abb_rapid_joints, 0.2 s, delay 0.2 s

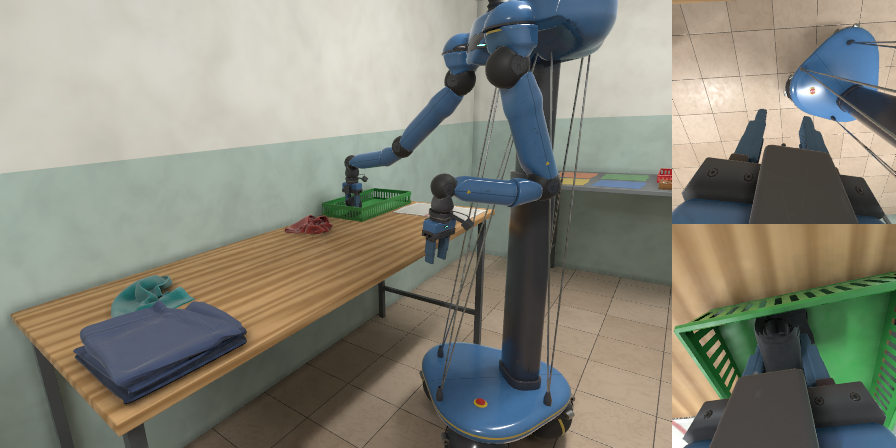R joints 45 41 41 1 -80 -94, 490 -625 56, 2 -1 -100, 76 -65 3, 40. L joints 11 -28 128 7 -97 -64, 273 225 73, 7 -11 -99, -81 -58 1, 45. Torso joints 749. Base. Camera 565 1399 505, 1 -97 -26, -100 1 -5
T_ROB_R: MoveAbsJ [45.1,40.8,40.9,0.5,-80.2,-94.4], vmax, fine, tool0;
T_ROB_R: g_MoveTo 40.2;
T_ROB_L: MoveAbsJ [10.6,-28.1,128.3,6.8,-97.5,-63.9], vmax, fine, tool0;
T_ROB_L: g_MoveTo 45.2;
Set_torso [748.7];
Set_base [0.0,0.0,0.0];

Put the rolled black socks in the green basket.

T_ROB_R: MoveAbsJ [45.0,42.4,34.0,0.3,-75.2,-94.3], vmax, fine, tool0;
T_ROB_R: g_MoveTo 40.1;
Set_base [-0.1,0.0,0.0];
